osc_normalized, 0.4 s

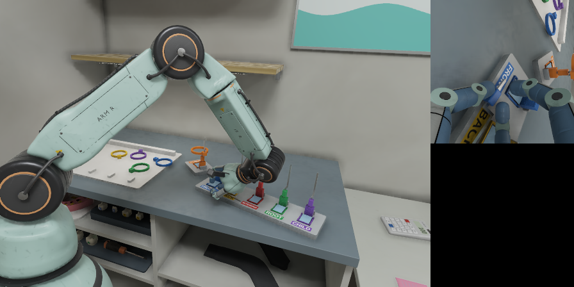R 376 -245 46, 41 67 -62, 88 -11 46, 22, tips 0 -19 146, 17 9 146, -16 10 147. Base. Camera -365 -470 487, 89 28 -35, 31 -95 4

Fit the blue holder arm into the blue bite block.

[0.029, 0.033, -0.065, 0.000, 0.000, 0.000, 0.69, 0.000, 0.000, 0.000, 0.000, 0.000, 0.000, 0.000, 0.000, 0.000, 0.000, 0.000, 0.000]
